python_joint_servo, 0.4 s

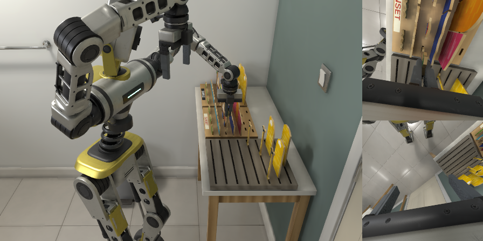R joints 155 11 -102 84 -28 100 -109, 279 1 558, 0 0 -100, 0 100 0, 110. L joints 39 103 -65 112 91 -63 -51, 280 484 139, 0 0 -100, 88 47 0, 6. Torso joints 460. Base. Camera 711 -758 927, -41 74 -54, 88 48 -1
right.servo_j([2.700, 0.199, -1.785, 1.467, -0.480, 1.746, -1.898])
right.gripper.move(0.110)
left.servo_j([0.675, 1.805, -1.128, 1.963, 1.581, -1.098, -0.882])
left.gripper.move(0.006)
torso.move(0.460)
base.move(0.000, 0.000, 0.000)

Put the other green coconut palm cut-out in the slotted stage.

left.servo_j([0.669, 1.798, -1.135, 1.962, 1.570, -1.087, -0.874])
left.gripper.move(0.000)
